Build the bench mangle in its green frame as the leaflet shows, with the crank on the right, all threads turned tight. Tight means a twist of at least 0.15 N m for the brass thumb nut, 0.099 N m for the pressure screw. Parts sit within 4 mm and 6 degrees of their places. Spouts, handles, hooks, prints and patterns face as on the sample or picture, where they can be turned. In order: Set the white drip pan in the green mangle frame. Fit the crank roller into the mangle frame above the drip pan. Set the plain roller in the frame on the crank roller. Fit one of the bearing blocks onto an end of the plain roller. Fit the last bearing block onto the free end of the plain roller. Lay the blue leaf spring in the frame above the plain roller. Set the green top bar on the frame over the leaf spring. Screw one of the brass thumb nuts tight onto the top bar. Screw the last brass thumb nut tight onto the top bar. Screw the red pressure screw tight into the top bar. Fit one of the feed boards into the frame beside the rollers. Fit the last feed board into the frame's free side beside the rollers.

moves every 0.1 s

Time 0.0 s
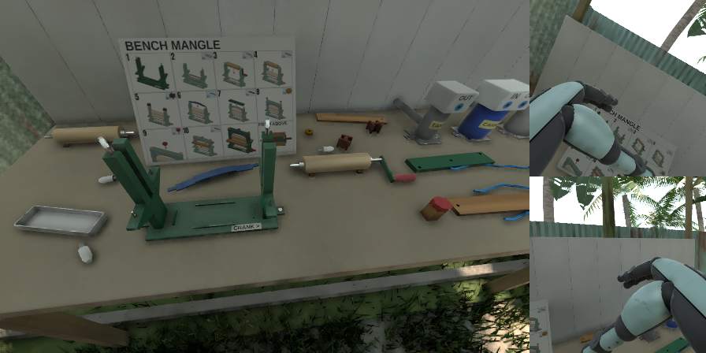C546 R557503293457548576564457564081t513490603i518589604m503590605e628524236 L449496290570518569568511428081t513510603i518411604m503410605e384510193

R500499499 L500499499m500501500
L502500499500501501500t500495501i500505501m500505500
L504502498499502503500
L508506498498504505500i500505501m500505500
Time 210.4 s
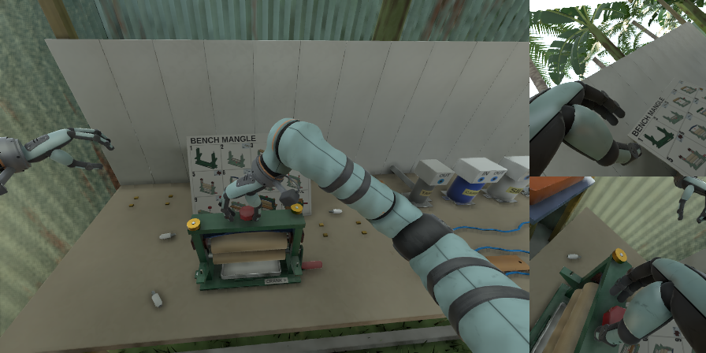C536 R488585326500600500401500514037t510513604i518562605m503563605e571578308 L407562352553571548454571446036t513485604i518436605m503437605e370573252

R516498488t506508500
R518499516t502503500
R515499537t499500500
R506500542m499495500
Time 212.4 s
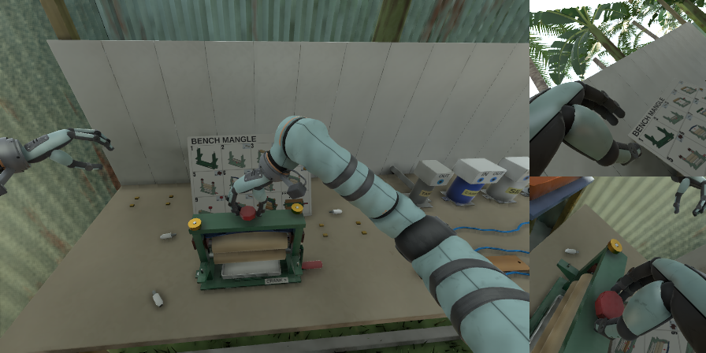C536 R491585332500600500401500514034t513516605i517563605m503562605e573579308 L408562352553570548454571446036t513485604i518436605m503437605e371573252

Ri501498500
Rt500503500i501497500
R502500500t500505500i500495500
Rt500501500i500499500
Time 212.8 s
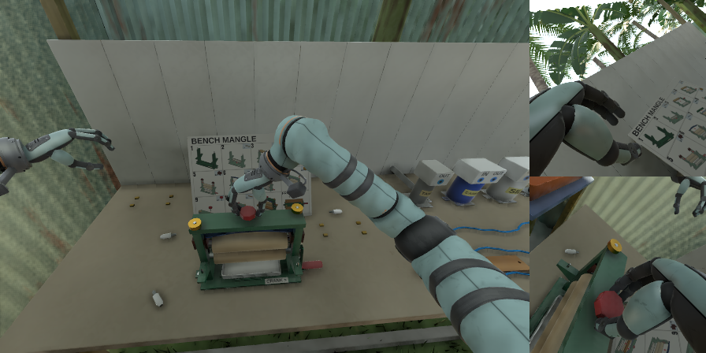C536 R491585332500600500401500514032t513517605i518562606m503562605e573579308 L408562352553571548454571446036t513485604i518436605m503437605e371573252

Rt500511498i499493499m500496499
Rt501521494i499486496m500492498
Rt503528490i499481494m500490497
R501499500500501500500
R501499500500508500500t503528490i499480494m501490497
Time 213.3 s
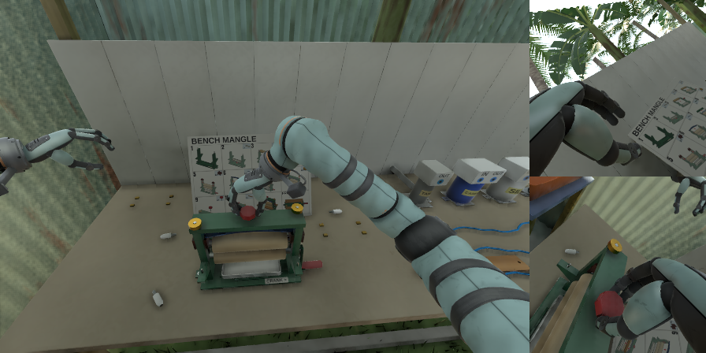C536 R491585332500600500401500514029t513519604i518561605m503560605e573579308 L408562352553571548454571446036t513485604i518436605m503437605e371573253

R501499499500515500500
R501499499500518500500
R501499500500519500500
R501499501500519500500
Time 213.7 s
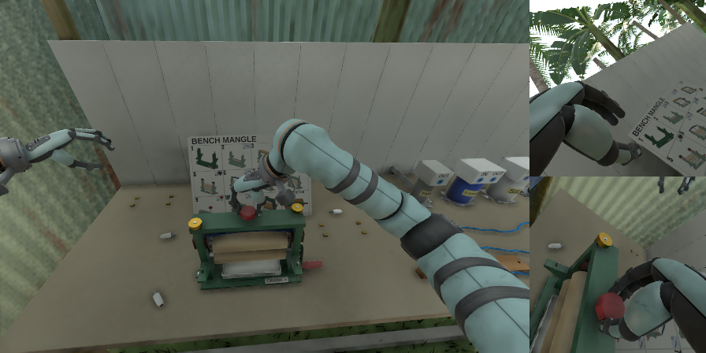C536 R491585332500600499406500535029t508519604i519560605m504561605e575577308 L408562352553570548454571446036t513485604i518436605m503437605e371573253

R502499501500519500500t511529490i498483495
R502499501501519500500e500496501
R502499502501519500500t516529490m499489497
R502499500500496500500
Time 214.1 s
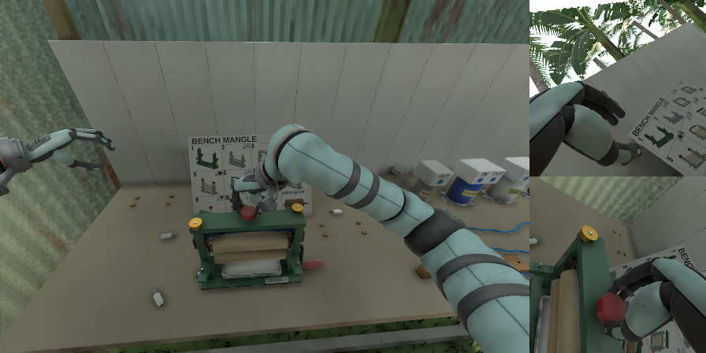C536 R491586332500600500421500561027t502520603i520558605m504561605e575574309 L408562352553570548454571446036t513485604i518436605m503437605e371573253

Rt519529490
hold
Rt518530489i497483495
hold
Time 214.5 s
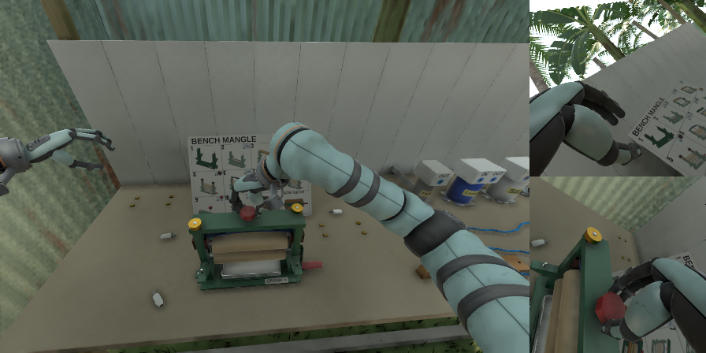C536 R491585332500600500415500552028t505519604i520559605m503560605e575575308 L408562352553571548454571446036t513485604i518436605m503437605e371573253

Rt514522494i498488497m500493498
Rt504506499i499496499m500498499
Rt500499500i500501500m500501500
Rt500499500i500501500m500501500
Rt501498500i500502500m500502500
Rt501498500i500502500m500502500
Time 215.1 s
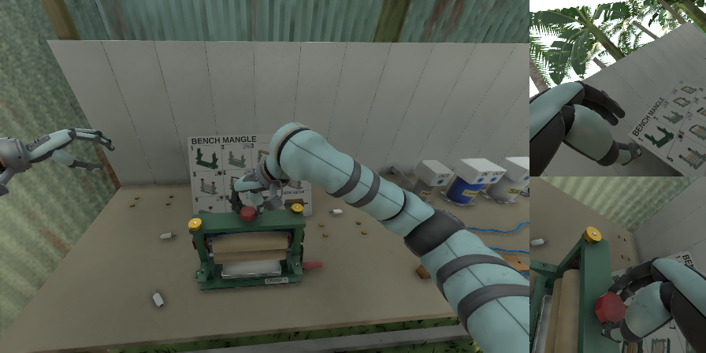C536 R491585332500600500415500553032t504517604i520561605m503562605e576575308 L408562352553571548454571446036t513485604i518436605m503437605e371573252

Rt503492500i500506500m500506500
Rt505493500i499508500m500506500
Rt506495501i498505500m500503500
Rt505499501i498501500
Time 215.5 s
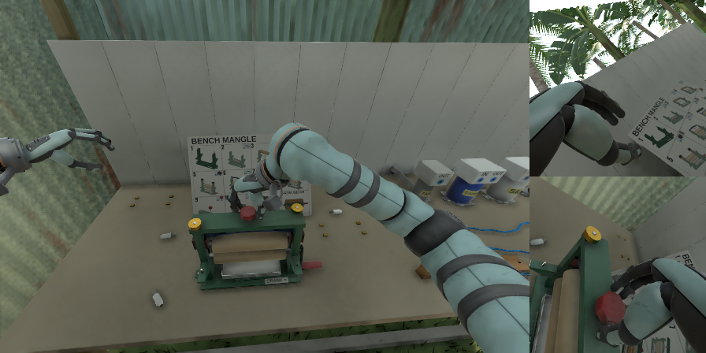C536 R491586332500600500415500553045t509510604i519568605m503568605e575575308 L408562352553571548454571446036t513485604i518436605m503437605e371573252

hold
Rt502501500
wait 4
R501498498
R501498497
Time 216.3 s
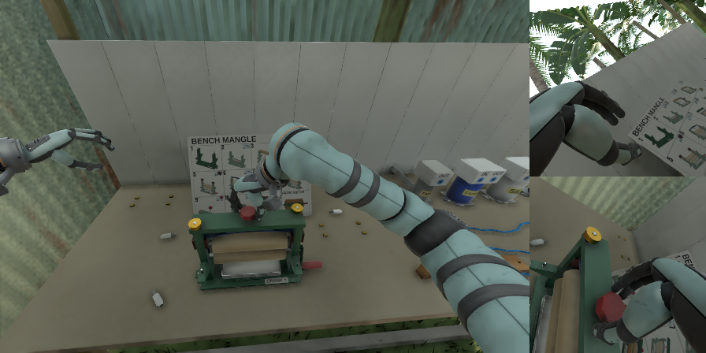C536 R491585332500600500415500553043t512511604i518567605m503567605e575575308 L408562352553571548454571446036t513485604i518436605m503437605e371573252

hold
hold
R501498499i500501500m500501500
R501492499
R502485499500501500500
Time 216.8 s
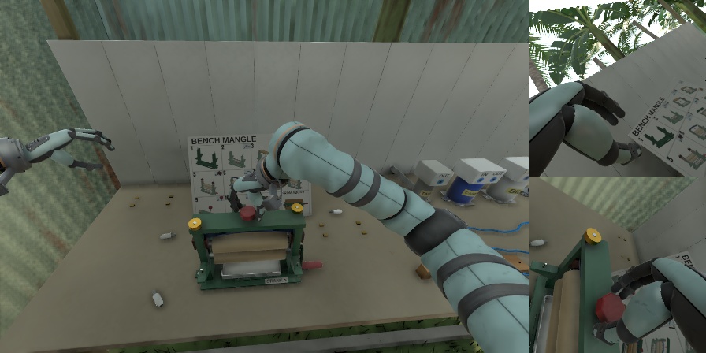C536 R491585332500600500415500553044t512511604i518567605m503568605e575574309 L408562352553571548454571446036t513485604i518436605m503437605e371573252

R507481500501503499500
R513479502502507497500
R525481505503510496500t501506500i500496500m500498500
R538485507503512496500t501501500i500498500
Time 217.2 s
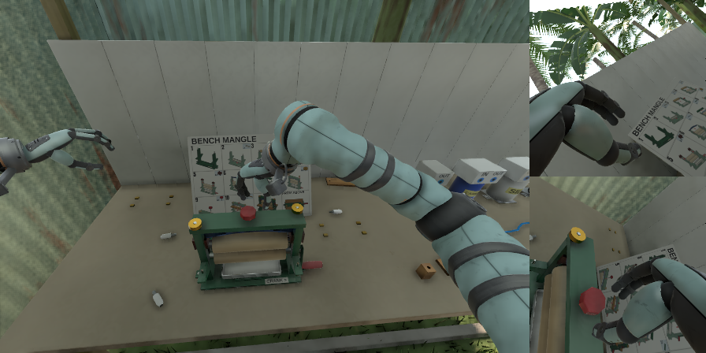C536 R497576333504600502421501561043t512512604i518568605m503568605e580565309 L408562352553570548454571446036t513485604i518436605m503437605e371573252

R547489506502513498500t501509499i500494499m500497499e534490489
R553493504501514501500t500499500i500501500m500499500e540497483
R555500501499513506500t500498500i500501500e547508475
R554508497497512512500e550520466
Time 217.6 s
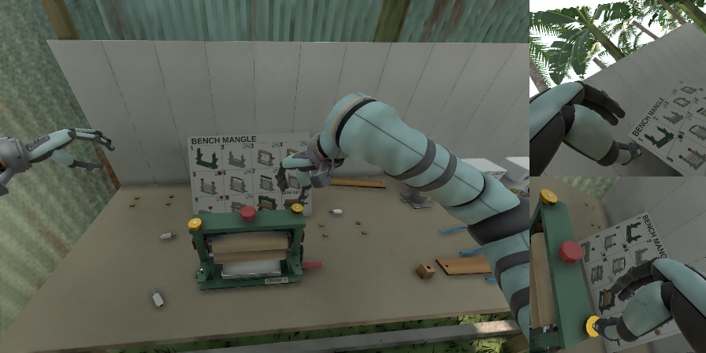C536 R518574335501600503435499576038t513515604i518565605m503566605e598564301 L408562352553570548454571446036t513485604i518436605m503437605e371573252

R549521495496509517500e548538456
R543532495497506521500e540552448
R535540496498503522500e528561444
R528544497499501522500e513562445
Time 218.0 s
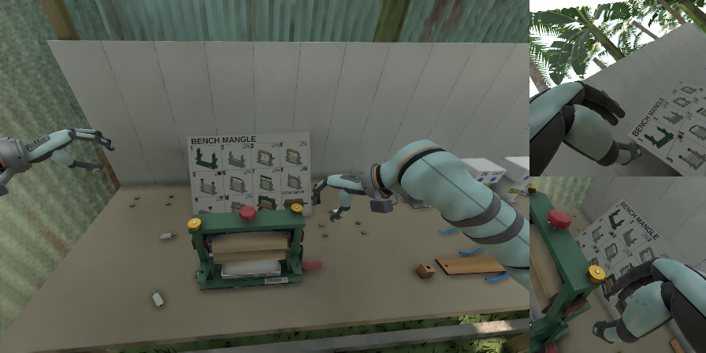C536 R536587334471596499445484582041t513513604i518566605m503566605e615585279 L407562352553571548454571446036t513485604i518436605m503437605e370574253

R520542498500501519500e501556451
R515539498500501515500e493546459
R510533498500500512500e489536467
R507526498500500509500
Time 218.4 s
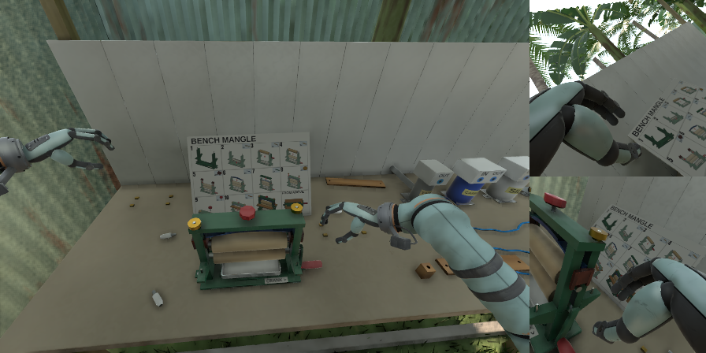C536 R542604333448586500451471582041t513513604i518566605m503566605e614606260 L407562352553571548454571446036t513485604i518436605m503437605e370573253

R504518498500500506500
R502511498501500504500
R501505499
hold
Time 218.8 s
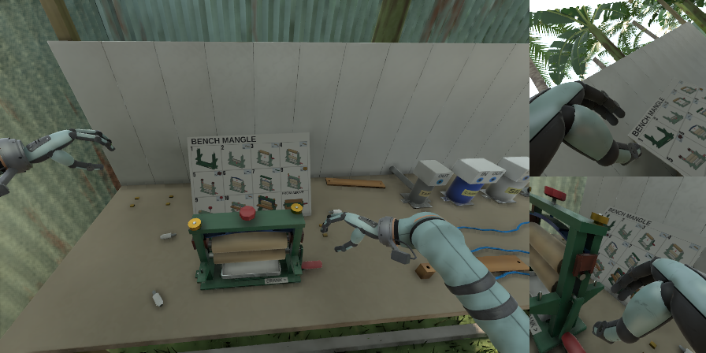C536 R543610333442582500453467582041t513513604i518566605m503566605e611611255 L407562352553571548454571446036t513485604i518436605m503437605e371574253

R500499499
hold
hold
hold
R500498499
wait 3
B500496500
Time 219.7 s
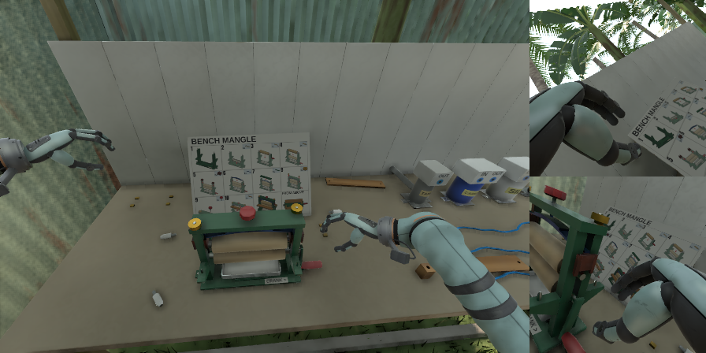C536 R543610333443582500453467582041t513513604i518566605m503566605e611611255 L407562352553571548454571446036t513485604i518436605m503437605e371574253

B500489500
R502499499500500501500 B500481500
B500474500
B500467500
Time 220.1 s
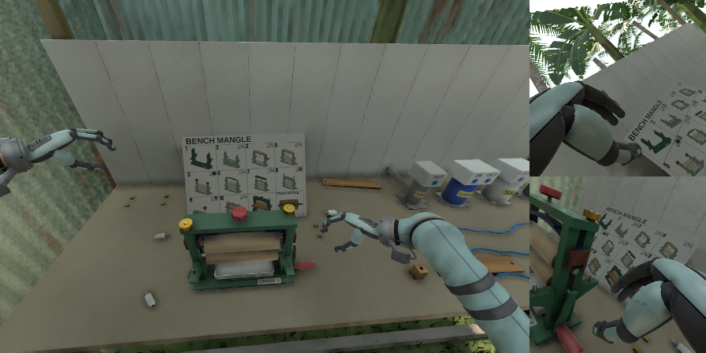C536 R544610333442582500454467582041t513513604i518566605m503566605e612611255 L408562352553570548454571446036t513485604i518436605m503437605e372573253

B500460500
B500454500
B499448500
B499443500
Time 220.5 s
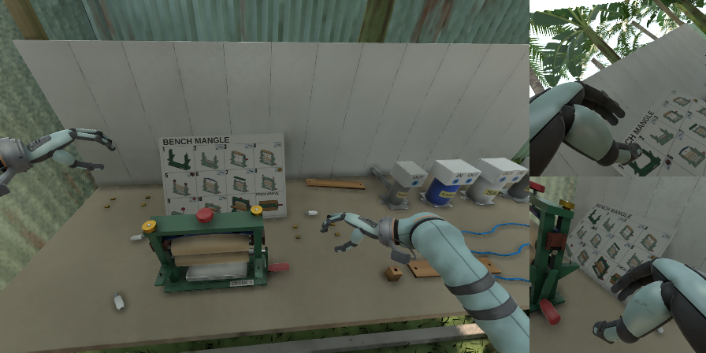C536 R543610333442582500454467582041t513513604i518566605m503566605e612611255 L408562352553570548454571446036t513485604i518436605m503437605e371574253

B500439501
B500436501
B500433500
B500431500
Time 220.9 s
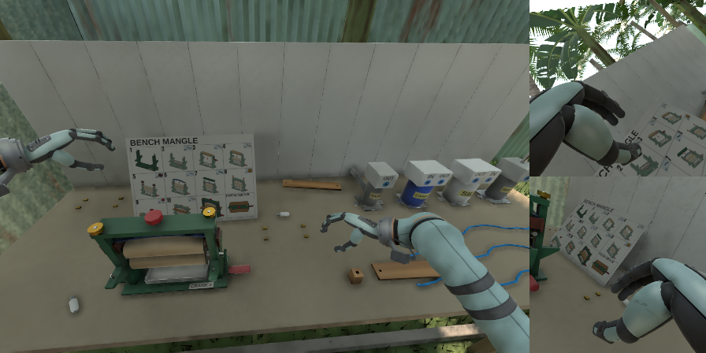C536 R543610333442582500454467582041t513513604i518566605m503566605e611611255 L408562352553570548454571446036t513485604i518436605m503437605e371574253

B500430500
B499431500
B499431500
B500432500
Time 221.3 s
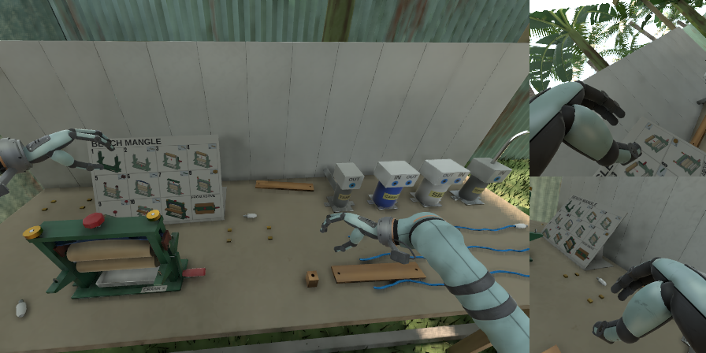C536 R543610333442582500454467582041t513513604i518566605m503566605e611611255 L407562352552571548454571446036t513485604i518436605m503437605e370574253

B500435500
B500439500
B500442500
B500447500
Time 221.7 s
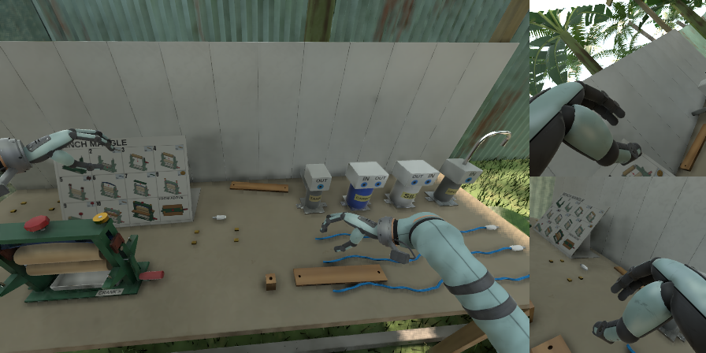C536 R543610333442581500454467582041t513513604i518566605m503566605e610611255 L407562352552571548454570446036t513485604i518436605m503437605e370574253

B499453500
B499459500
B500465500
B500472500
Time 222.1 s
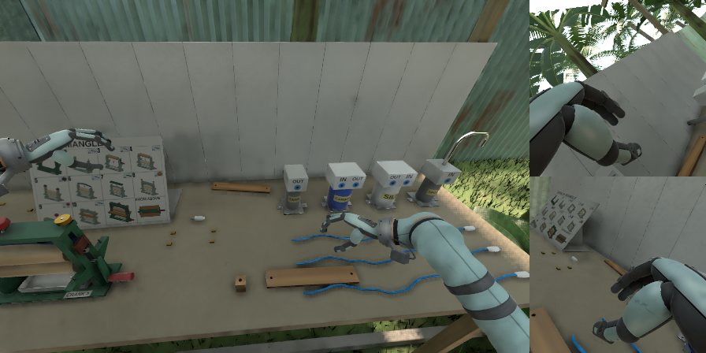C536 R542610333442581500454467582041t513513604i518566605m503566605e612611255 L407562352552571548454570446036t513485604i518436605m503437605e371574253

B500480500
B500487500
hold
hold
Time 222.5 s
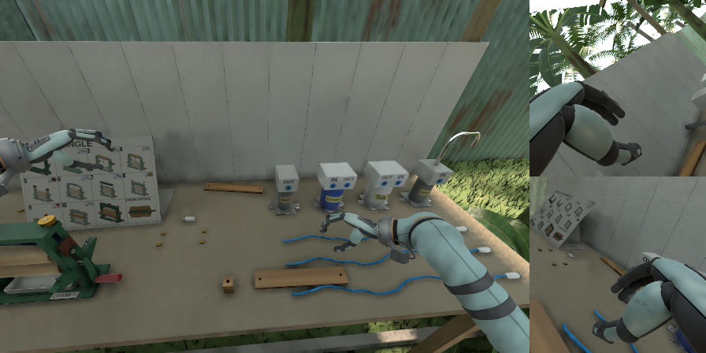C536 R542610333442581500454467582041t513513604i518566605m503566605e610611255 L407562352552571548454570446036t513485604i518436605m503437605e369574253

hold
hold
hold
hold
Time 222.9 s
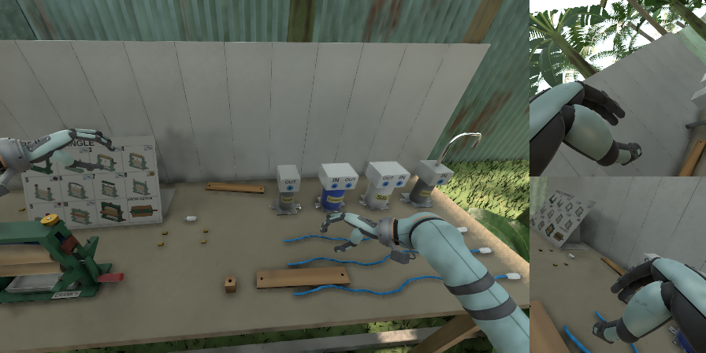C536 R543610333442582500454467582041t513513604i518566605m503566605e611611255 L408562352553570548454571446036t513485604i518436605m503437605e371574253

hold
hold
hold
R503502500499501501500 L505502497t500502500i500498500m500497500
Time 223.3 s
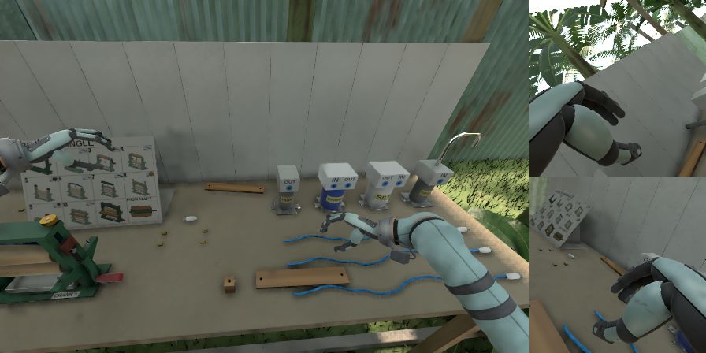C536 R543610333442582500454467582041t513513604i518566605m503566605e611611255 L407562352553571548454571446036t513485604i518436605m503437605e371574253

R508507500498501502500 L513506496500501501500
R514512500498502504500 L522510493499501502500
R519517501498503505500 L529514491498502503500
R524523500497504507500 L537518488498503504500
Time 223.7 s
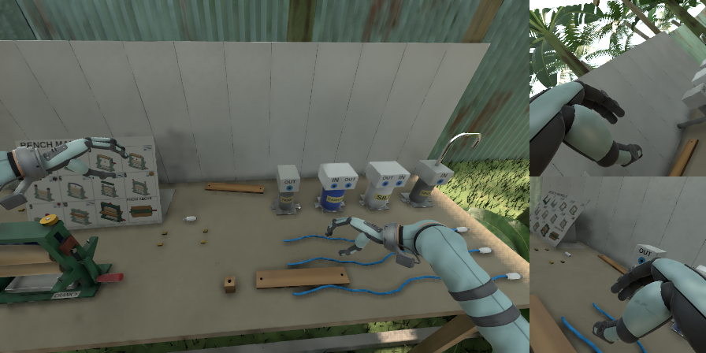C536 R547614334439579499457467584041t513513604i518566605m503566605e611613250 L414566350552572546452569446040t513487604i518434605m503434605e370575251

R528526499497505508500 L543521487498503504500
R529527498499506509500 L545523487497503505500
R528526498500507508500 L545526487497504505500e501497505
R523523499500506506500 L544527487497504505500
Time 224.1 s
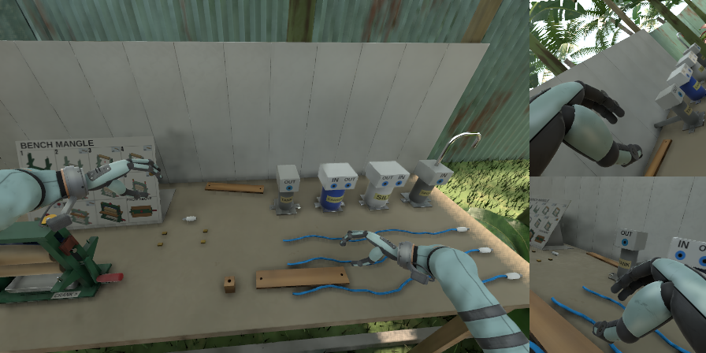C536 R560627334428569503470465589041t513513604i518566605m503566605e607618241 L435579345548578540444562446040t513487604i518434605m503434605e370575252

R516520499501504505500 L544528489497504505500
R510516499501503503500 L543529490498504504500
R505510500500502502500e491507498 L543530490498504504500
R502504500500501501500 L542531489497504505500
